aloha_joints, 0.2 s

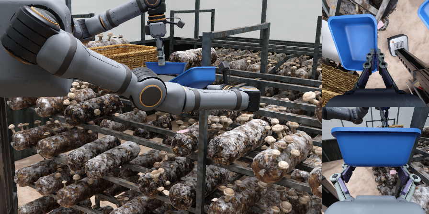R joints 55 -19 29 75 -104 90, 506 172 1247, -52 85 -4, 85 51 -10, 97. L joints 21 76 113 84 -108 8, 435 411 1301, 12 -2 -99, -26 -97 -2, 2. Torso joints 932. Camera 227 -1112 1539, 13 96 -26, 99 -13 1
[0.361, 1.334, 1.965, 1.458, -1.877, 0.145, 0.02, 0.954, -0.328, 0.500, 1.317, -1.824, 1.565, 0.91, 0.932]

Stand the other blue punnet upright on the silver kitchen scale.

[0.347, 1.300, 1.801, 1.237, -1.870, 0.077, 0.00, 0.953, -0.328, 0.502, 1.318, -1.825, 1.566, 0.89, 0.932]
